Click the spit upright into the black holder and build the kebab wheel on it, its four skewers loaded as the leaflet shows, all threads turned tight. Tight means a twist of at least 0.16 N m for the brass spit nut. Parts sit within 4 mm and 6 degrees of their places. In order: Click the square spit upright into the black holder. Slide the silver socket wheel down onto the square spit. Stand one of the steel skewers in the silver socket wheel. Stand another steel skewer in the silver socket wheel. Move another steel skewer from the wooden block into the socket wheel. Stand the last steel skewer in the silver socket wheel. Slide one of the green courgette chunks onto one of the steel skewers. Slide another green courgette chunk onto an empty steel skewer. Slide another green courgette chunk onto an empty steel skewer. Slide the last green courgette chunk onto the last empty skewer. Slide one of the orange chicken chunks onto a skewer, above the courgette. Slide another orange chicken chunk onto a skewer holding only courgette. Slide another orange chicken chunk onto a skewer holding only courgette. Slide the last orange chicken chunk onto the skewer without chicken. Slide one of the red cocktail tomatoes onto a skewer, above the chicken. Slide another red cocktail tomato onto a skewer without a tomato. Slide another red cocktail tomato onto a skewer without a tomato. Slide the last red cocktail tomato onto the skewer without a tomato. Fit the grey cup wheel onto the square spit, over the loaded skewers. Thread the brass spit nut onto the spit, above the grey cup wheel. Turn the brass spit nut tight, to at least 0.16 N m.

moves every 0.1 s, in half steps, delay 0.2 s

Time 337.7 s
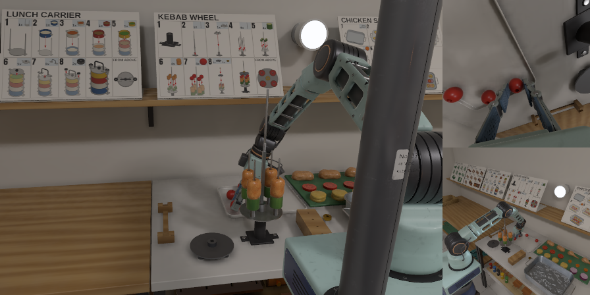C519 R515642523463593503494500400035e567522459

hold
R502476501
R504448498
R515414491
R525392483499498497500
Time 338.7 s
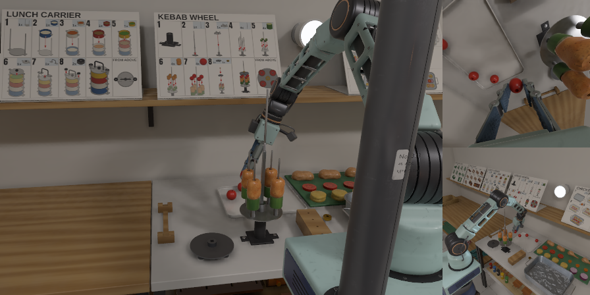C519 R524609518465594503495501400034e571499448

R541386457497494498500
R538384451497494501500
R534392443499494502500
R528408433498494503500
R522430428497496505500
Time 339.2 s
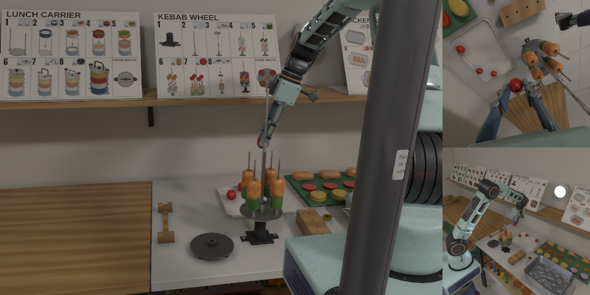C519 R535578506466594502499501400034e576480429

R511468445497498505500
R503504469
R500514488
hold
hold
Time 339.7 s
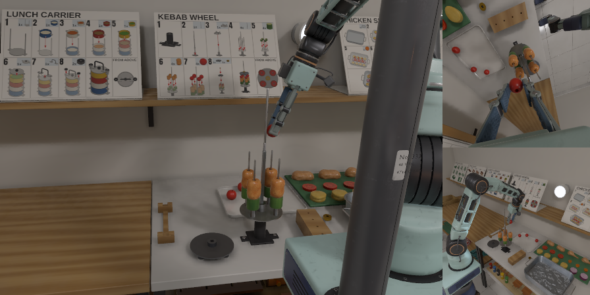C519 R538568492464593500501500400034e578470413

hold
hold
R500516500
R501532498502500501500
R501542498
R500540500
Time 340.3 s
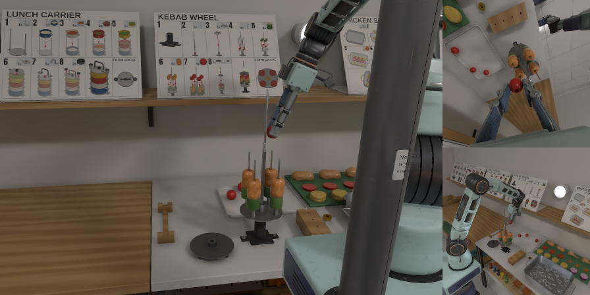C519 R539569492464593500501500400034e579470414

R500532500
R500524500
R500512500
hold
hold
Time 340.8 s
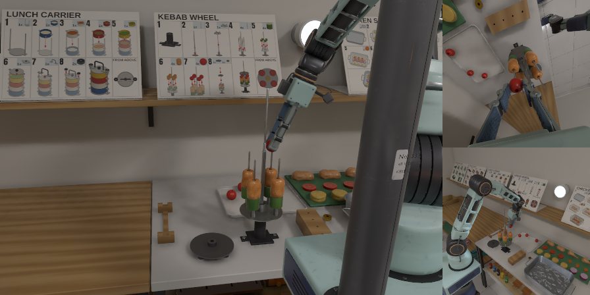C519 R539578492463593500502501400034e580472417

hold
R500518500
R500538500
R500550500
R500548500
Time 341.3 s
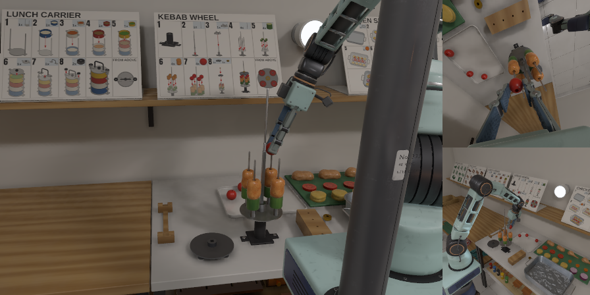C519 R539581492463593500502501400034e580472418

R500538500500500500500
R500526500
R500514500
hold
hold
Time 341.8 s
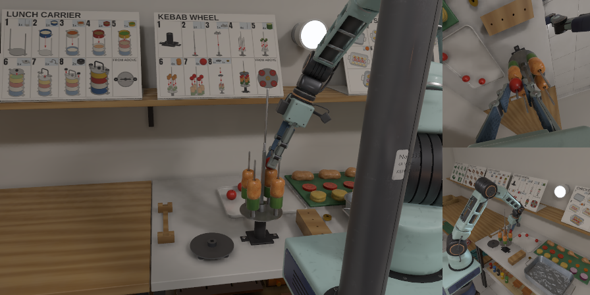C519 R538592492463593500502501400034e581476423

hold
hold
hold
R500502500500500500510
R500502500500500500508
hold
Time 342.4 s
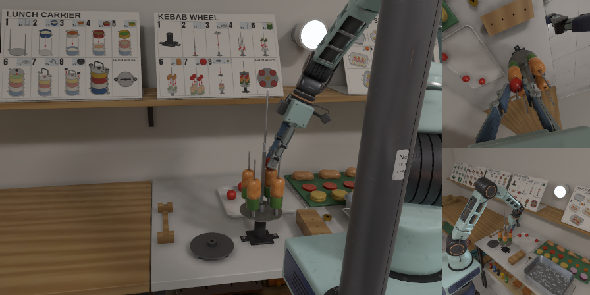C519 R538592492463593500502501400034e581476424

hold
hold
hold
R507480500
R519464503
R546466517501504506500
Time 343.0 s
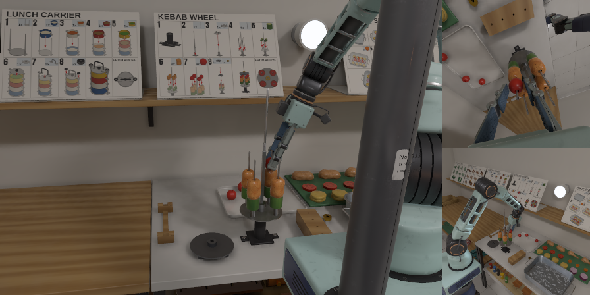C519 R538592492463593500502501400042e581476424

R566486535500510512500
R556524557499514523500
R527560574501514529500
R489576581502516530500
R457574579504518524500
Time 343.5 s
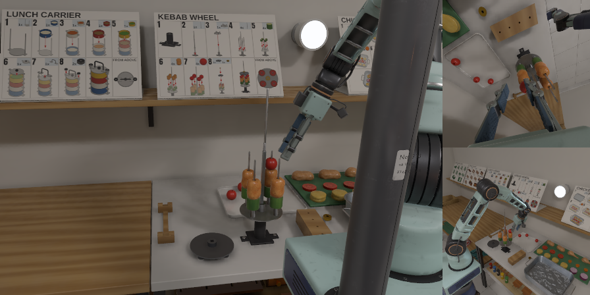C519 R550588499455589503495501400042e589478425

R437568574503518514500
R426564572503518507500
R419562572503518499500e449554555
R419560567502518494500
R419560565499518490500
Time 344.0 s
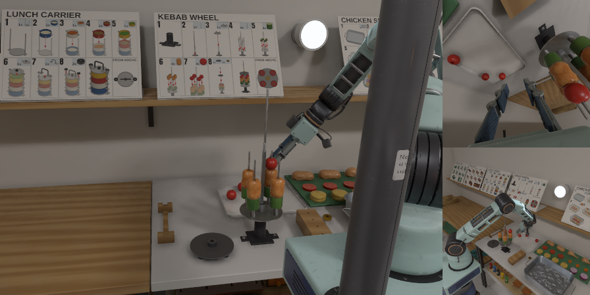C519 R539607520440579511480499402042e594499444

R422562564499518487500
R425558559499516487500
R433554550499516487500
R455542533499512490500
R475528517500508496500
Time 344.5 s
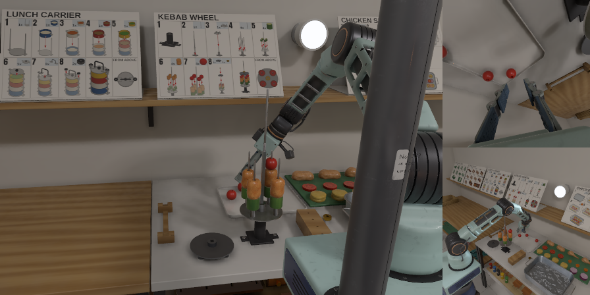C519 R519623538449584518466499406042e573515456

R490512508
hold
hold
hold
hold
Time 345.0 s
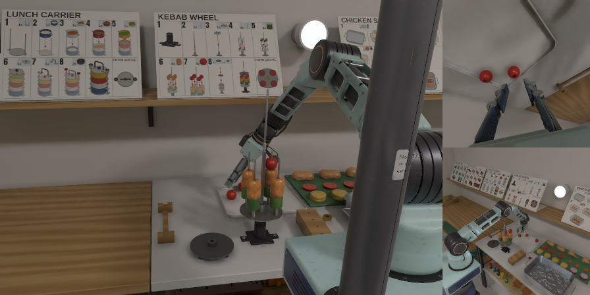C519 R512630543454586520460500408042e564522459

R500516500
R500534500
R500546500
R500544500
R500538500
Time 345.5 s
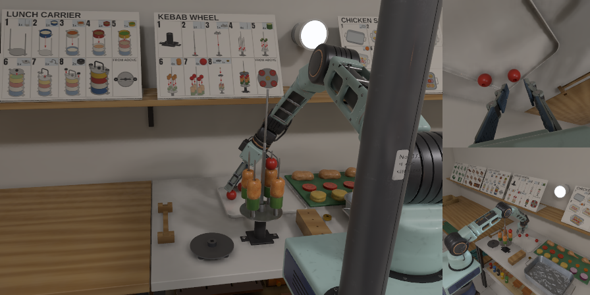C519 R512634543454586520460500408042e564524459

R500528500
R502514501
hold
hold
hold
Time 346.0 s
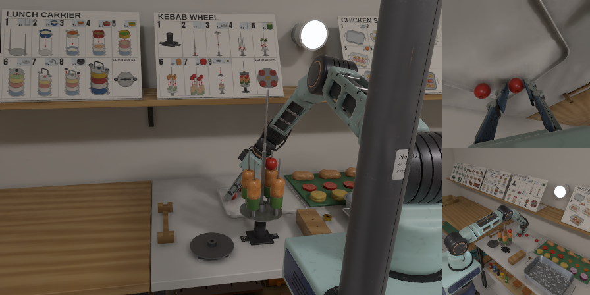C519 R512642543454586520460500408042e565530461

hold
R498500499501500498489
hold
R500500500500500500500
R502500501
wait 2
